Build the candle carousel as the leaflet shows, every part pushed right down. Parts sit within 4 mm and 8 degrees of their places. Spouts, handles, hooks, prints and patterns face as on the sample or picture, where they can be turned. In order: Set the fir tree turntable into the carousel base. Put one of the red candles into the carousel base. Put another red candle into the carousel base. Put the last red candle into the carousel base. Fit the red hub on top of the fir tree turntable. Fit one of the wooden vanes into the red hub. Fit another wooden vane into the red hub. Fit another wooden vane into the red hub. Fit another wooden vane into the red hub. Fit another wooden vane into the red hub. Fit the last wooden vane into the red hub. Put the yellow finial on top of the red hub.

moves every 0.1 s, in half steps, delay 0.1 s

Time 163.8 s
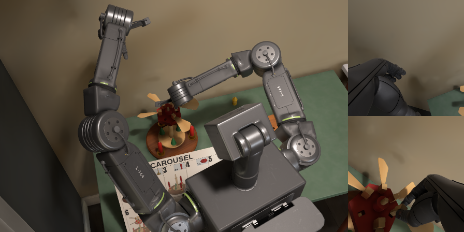C554 R485800483500600500486500599001t514530605i513549606m505538553r491536547l482535543e560734472 L447714474500600500548500412080t513510603i518411604m503410605r489410602l476412586e449696382

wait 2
R503500499502498496500
R503502499503496495500e489488494
R503504499505492491500e484484491
R503506499505492491500e483478489
R501506498
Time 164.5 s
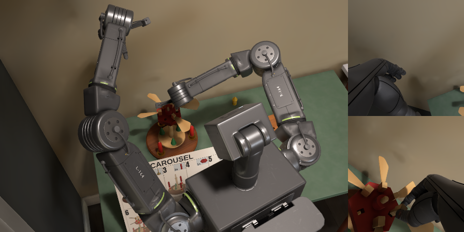C554 R486800483503600502484499599001t514530605i513549606m505538553r491536547l482535543e559732471 L447714474500600500548500412080t513510603i518411604m503410605r489410602l476412586e449696382

Re487482491
R501504498
R503504499e491480491
R501508498e489484492
R501508498e487484491
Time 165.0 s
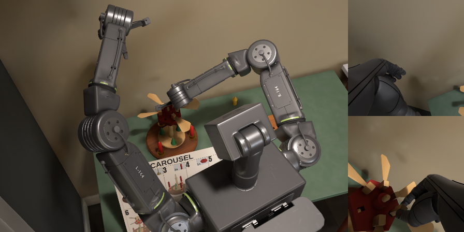C554 R486802483505600503482498598001t514530605i513549606m505538553r491536547l482535543e557729470 L447714474500600500548500412080t513510603i518411604m503410605r489410602l476412586e449696382

R501508498e487486491
R501510498e489488492
hold
hold
R503502499
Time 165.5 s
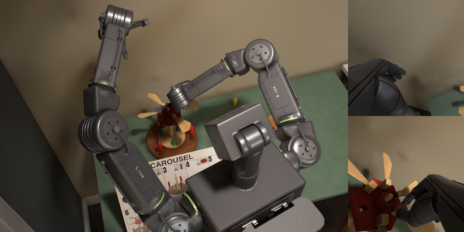C554 R486804483505600503482498598001t513530605i513549606m505538553r491536547l482535543e555726468 L447714474500600500548500412080t513510603i518411604m503410605r489410602l476412586e449696382

hold
hold
R504504497503500499500t502526488i505473486
R504508497504500500500t503532482i507468480
R504514497t503533482i507467480
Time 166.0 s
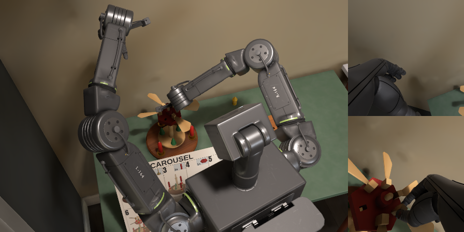C554 R486804483506600503482498598000t513530604i514549605m505538553r491536547l482535543e555726468 L447714474500600500548500412080t513510603i518411604m503410605r489410602l476412586e449696382

R504518497i507467479
R504520497
R504520497
R503516499
hold
